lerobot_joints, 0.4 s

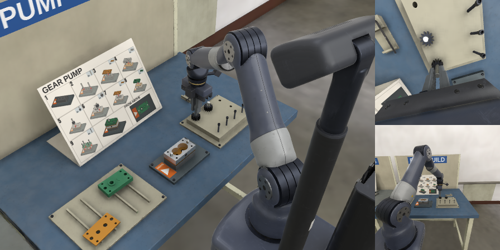R joints 23 49 71 0 60 -112, 549 -207 79, 0 1 -100, -100 2 0, 11. Torso joints 535. Base. Camera -222 700 1081, 49 -55 -67, -74 -68 2
{"j1.pos": 23.0, "j2.pos": 49.4, "j3.pos": 71.1, "j4.pos": 0.3, "j5.pos": 59.7, "j6.pos": -112.0, "grip.pos": 10, "t1.pos": 535.0, "forward.pos": 0.0, "left.pos": 0.0, "turn_left.pos": 0.0}

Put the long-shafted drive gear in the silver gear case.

{"j1.pos": 22.9, "j2.pos": 46.2, "j3.pos": 70.2, "j4.pos": 0.2, "j5.pos": 63.8, "j6.pos": -111.8, "grip.pos": 0, "t1.pos": 535.0, "forward.pos": 0.1, "left.pos": 0.3, "turn_left.pos": 0.0}
